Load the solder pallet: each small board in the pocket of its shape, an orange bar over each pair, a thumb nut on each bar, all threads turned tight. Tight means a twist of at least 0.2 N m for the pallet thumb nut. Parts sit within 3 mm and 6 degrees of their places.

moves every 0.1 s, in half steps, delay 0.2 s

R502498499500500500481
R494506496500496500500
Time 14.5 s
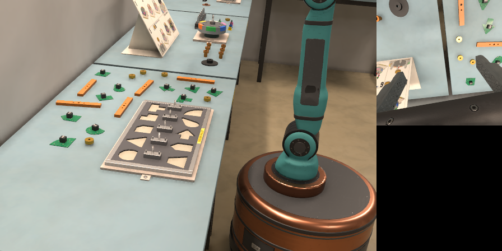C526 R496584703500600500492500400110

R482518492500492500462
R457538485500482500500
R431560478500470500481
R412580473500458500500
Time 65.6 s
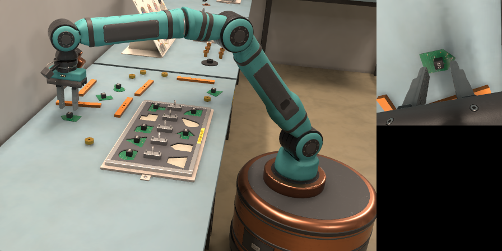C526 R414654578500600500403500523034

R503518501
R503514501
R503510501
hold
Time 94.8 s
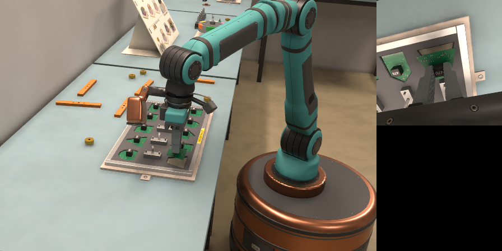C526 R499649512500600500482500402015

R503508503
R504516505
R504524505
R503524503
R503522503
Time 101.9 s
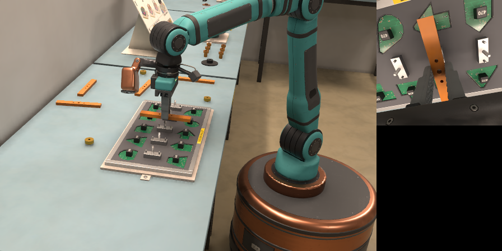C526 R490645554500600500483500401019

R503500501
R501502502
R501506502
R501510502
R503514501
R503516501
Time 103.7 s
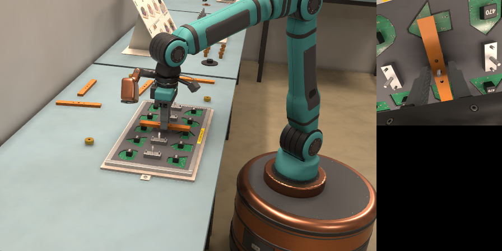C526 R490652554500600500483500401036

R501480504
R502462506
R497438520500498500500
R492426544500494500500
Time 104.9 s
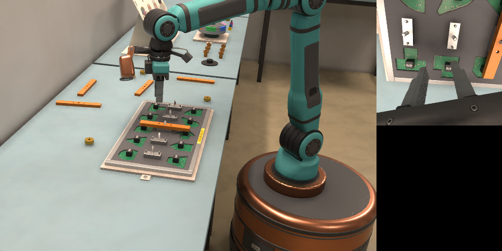C526 R482643587500600500523500403036

R473512636503434501500
R473514636501434502500
R473514636500434500500
R471514637500434500500
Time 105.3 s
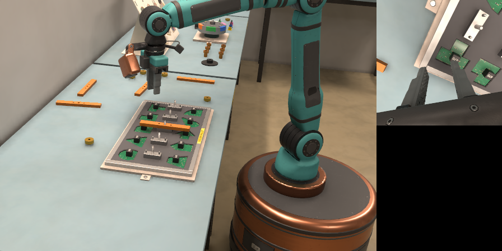C526 R477646609500600500558500418036

R470514635502434499500
R472516634501436502500
R475518624501440502500
R478522612500446500500
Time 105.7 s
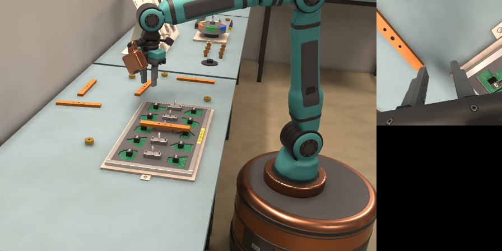C526 R472649631500600500584500446036

R483526582502460499500
R489526554502472499500
R495518526
hold
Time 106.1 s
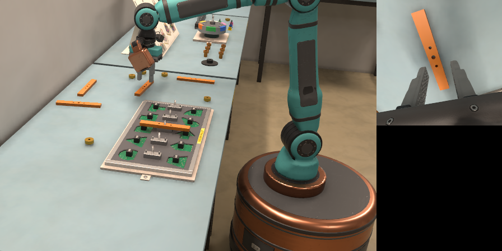C526 R468653646500600500595499469036

R501500504
hold
hold
R502508499
R502518499
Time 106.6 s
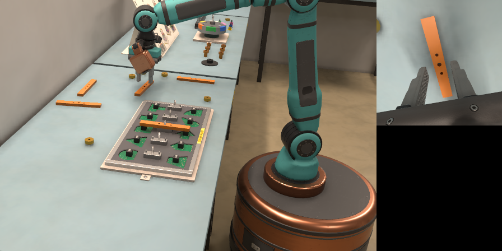C526 R468654648500600500596500472036

R502524499
R502524499
R500520500
R501516502
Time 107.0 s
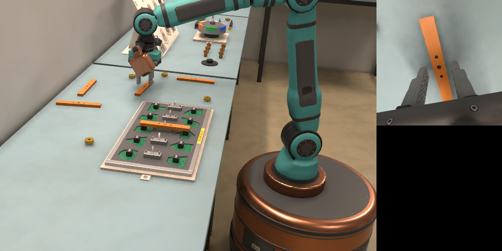C526 R468658647500600500596500472036

R503510501
R503506501500500500464
hold
hold
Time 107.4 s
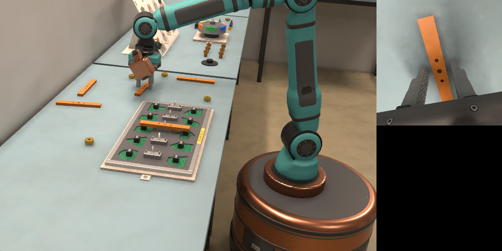C526 R468660648500600500596500472024

hold
R502496499
R502482499
R506466493500504500500
R519450471501516502500
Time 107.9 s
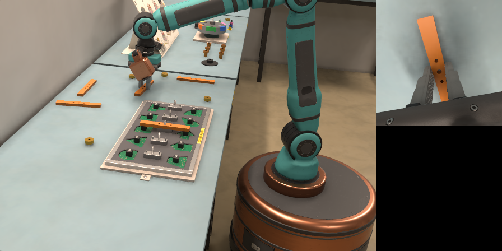C526 R468660647500600500596500472019

R531442444501532502500
R546446417501552502500
R554454398498570501500
R559466390498580501500
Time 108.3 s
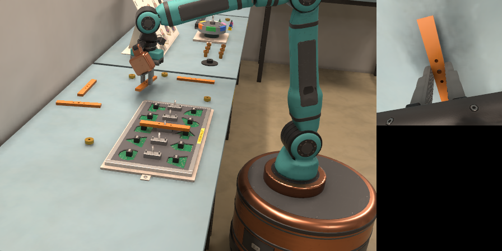C526 R472652640500600501590501457019

R560470387498586501500
R562472387500586500500
R562474387500588500500
R562472387498588501500
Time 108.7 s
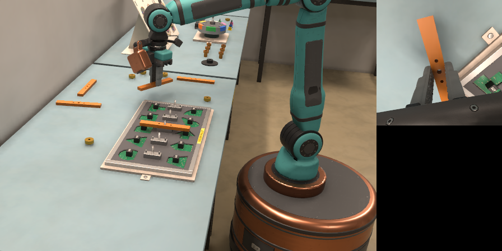C526 R482647622500600501561501421019

R561474389498588501500
R558480397498584501500
R551488408497580499500
R539500430497564499500
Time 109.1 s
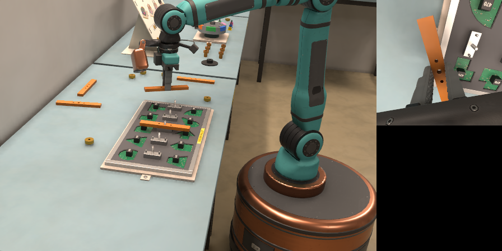C526 R493643601500600501510501400019

R527508455500546500500
R514508477500526500500
R508504493
hold
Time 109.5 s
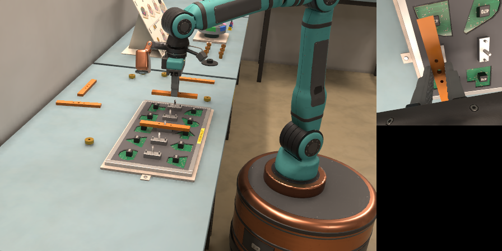C526 R497644594500600501485501401019

hold
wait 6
R501500504
R501504504
R501508504
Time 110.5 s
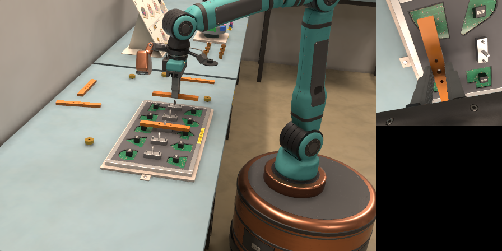C526 R497644593500600500483500401019

R501512502
R501514502
R501516502
R503518501
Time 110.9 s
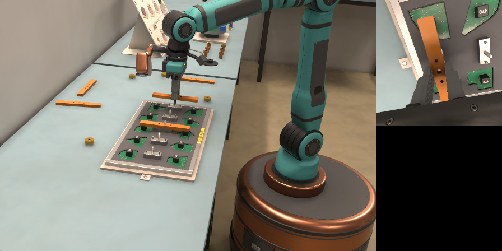C526 R497647594500600500483500401019

R503520501
R503518501
R501516502
R501510502
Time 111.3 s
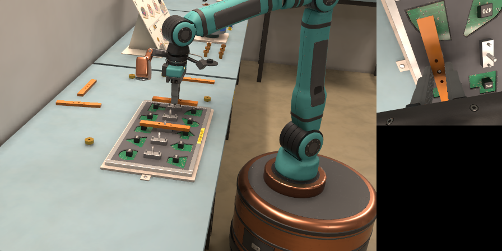C526 R497651594500600500483500401019

R501508502
R503504501
R503502501500500500517
hold
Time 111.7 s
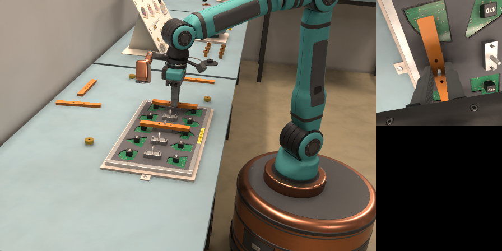C526 R497652594500600500483500401019

hold
hold
R503494501
R503482501
R502462506
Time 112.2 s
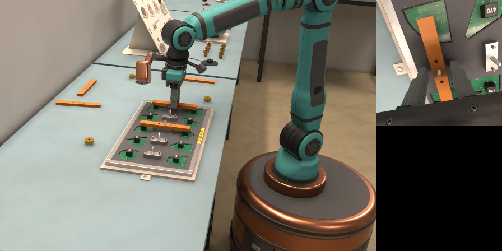C526 R497652594500600500483500401036

R506440521
R511426543
R522442577
R529470605
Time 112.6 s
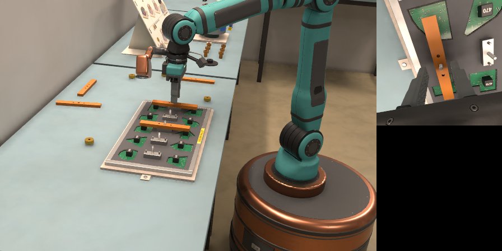C526 R498645596500600500483500401036

R535498624
R535510630
R536514632
R536516632
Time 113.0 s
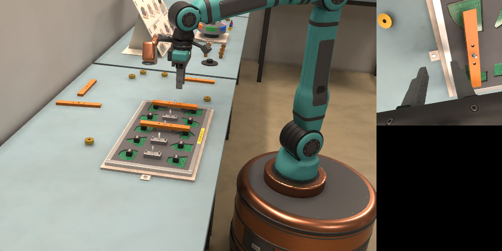C526 R502642615500600500483500401036

R537518634
R537518634
R536518632
R536518632
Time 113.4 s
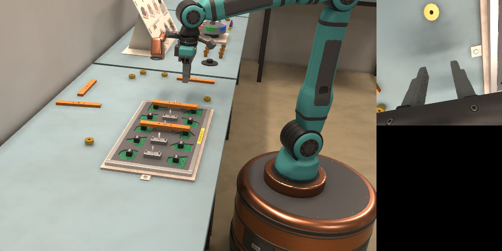C526 R507645636500600500483500401036

R536518632
R533518631
R532522623
R529524609
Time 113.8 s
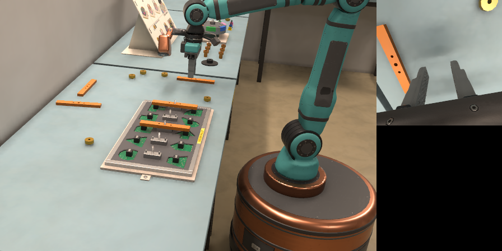C526 R513648658500600500483500401036

R523526579
R515526552
R508518525
R504510511
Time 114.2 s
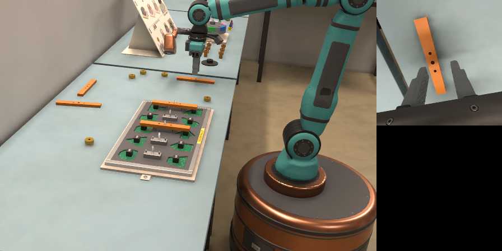C526 R516653673500600500483500401036

hold
hold
hold
hold
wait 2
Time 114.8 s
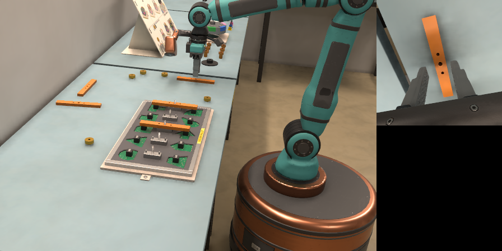C526 R517654675500600500483500401036

R501498497
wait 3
R502508499
R502518499
R501526497
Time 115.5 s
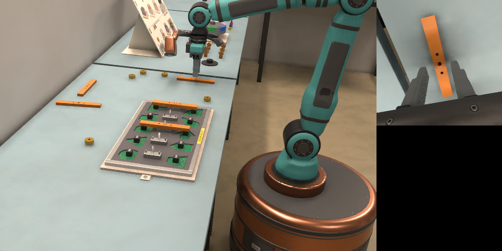C526 R517655674500600500483500401036

R500526500
R502522499
R502516499
R502510499
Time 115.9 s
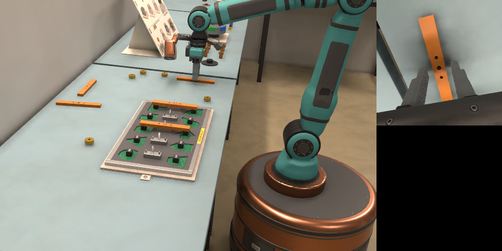C526 R517659674500600500483500401036

hold
hold
hold
R502498499500500500464
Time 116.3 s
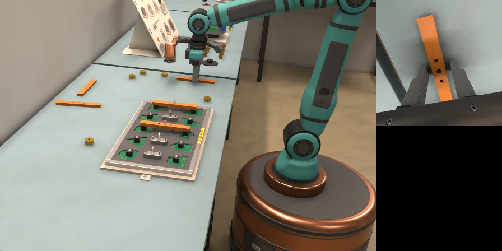C526 R517660674500600500483500401036

hold
hold
hold
R502490499
R500474496
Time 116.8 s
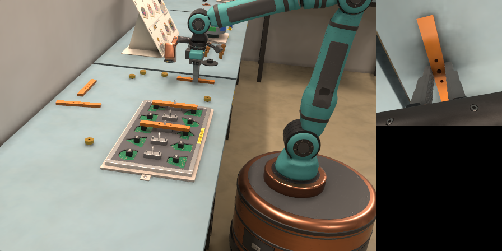C526 R517660674500600500483500401019

R495456476
R488446442
R480450409
R474460383
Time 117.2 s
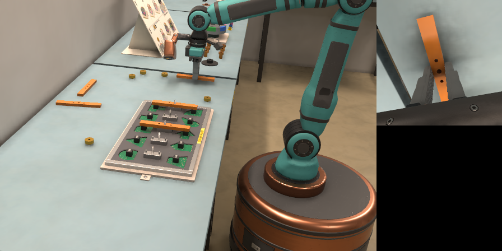C526 R515654669500600501483501401019

R471472369
R469478364498500501500
R469482364
R469482364
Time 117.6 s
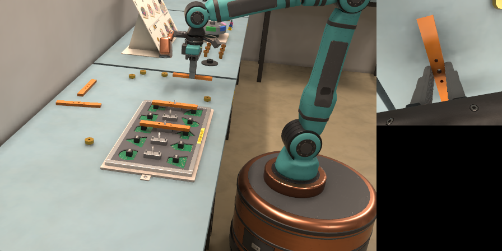C526 R510649648500600501483501401019

R469484364
R468484362
R469484364
R469482364
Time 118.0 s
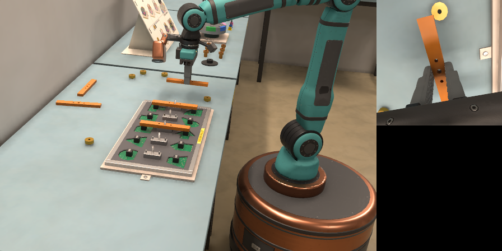C526 R506647628500600501483501401019

R469482364
R468484362
R468484362
R469484364
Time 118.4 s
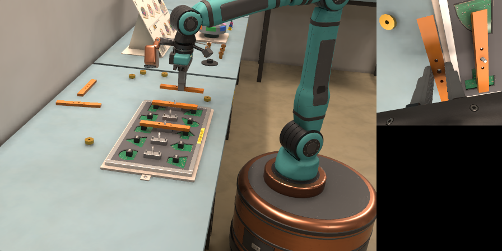C526 R500644603500600501483501401019

R469486370
R472490377
R477498399
R484508429
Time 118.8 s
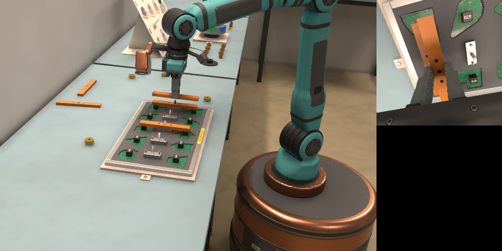C526 R496642583500600501483501401019

R492512458
R497508482
hold
hold
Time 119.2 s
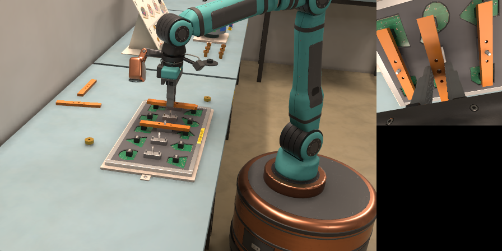C526 R494644574500600500483500401019

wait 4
R501496504
hold
hold
R503498503
hold
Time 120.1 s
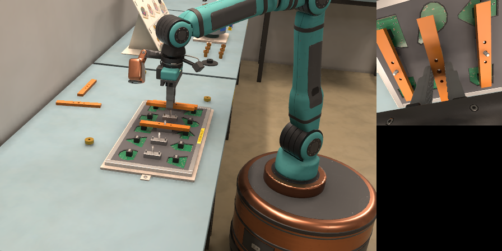C526 R493644574500600500483500401019

hold
R501500502
R501506502
R501510502
R503512501
R503514501
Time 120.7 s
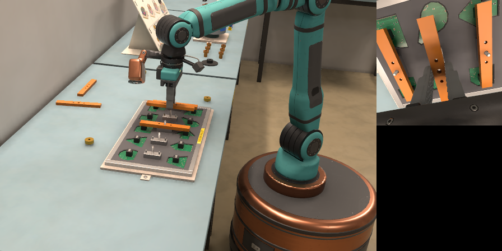C526 R493645574500600500483500401019

R503516501
R501518502
R501518502
R501518502
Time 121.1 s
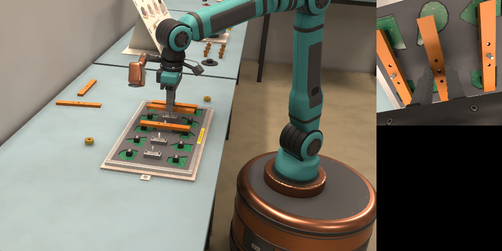C526 R494648574500600500483500401019

R503516501
R503512501
R503508501
hold
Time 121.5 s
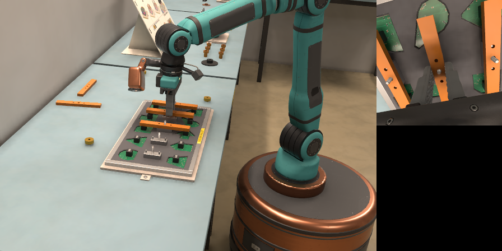C526 R493651574500600500483500401019

R503500501500500500517
hold
hold
hold
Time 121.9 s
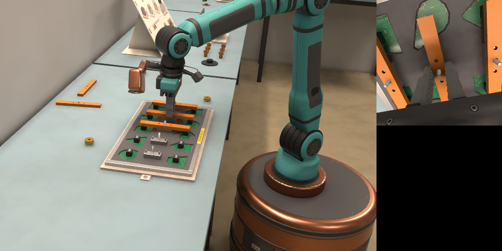C526 R493653574500600500483500401035

R501494502
R501478504
R497460508498498501500
R479438523498490501500
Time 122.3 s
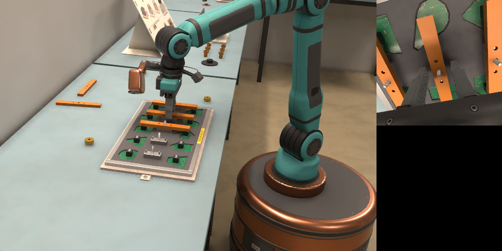C526 R493652574500600500483500401036

R456428541500480500500
R429446565500466500500
R412472581500454500500
R400496594500444500500
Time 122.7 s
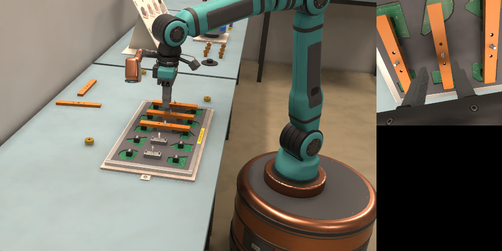C526 R485642581500600500496500400036

R397508598500438500500
R395514598501434502500
R394514596501434502500
R396514596501434502500
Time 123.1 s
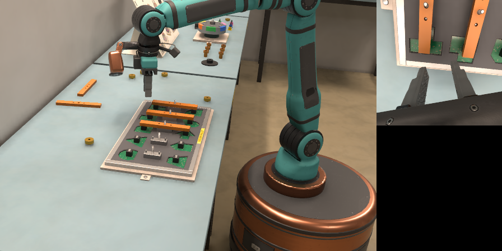C526 R468643596500600500531500405036

R397512598500434500500
R397514598500432500500
R395514598500432500500
R394514596501434502500
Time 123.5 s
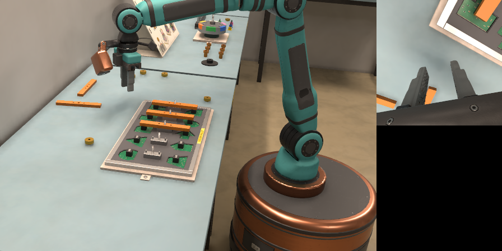C526 R450646611501600500564499423036

R394512596501434502500
R396514596501434502500
R396514596500434500500
R403518591500440500500
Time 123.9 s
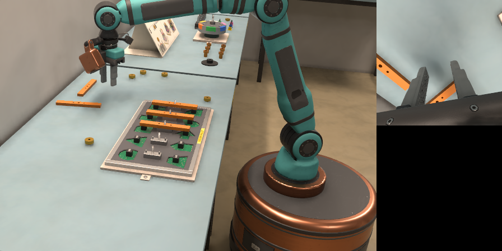C526 R434648625500600500586500449036

R413520583500448500500
R437524562501462502500
R458524541501474502500
R480518521501486502500
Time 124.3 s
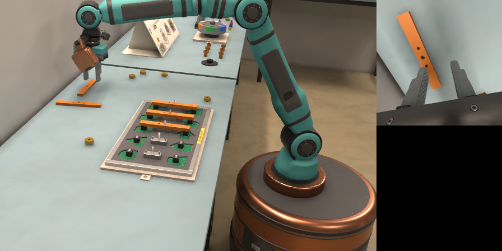C526 R418652639501600500598499480036

hold
hold
hold
hold
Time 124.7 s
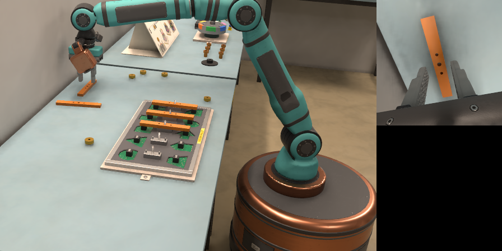C526 R416654641500600500599500484036

R502508499
R502516499
R502524499
R502524499
R502520499
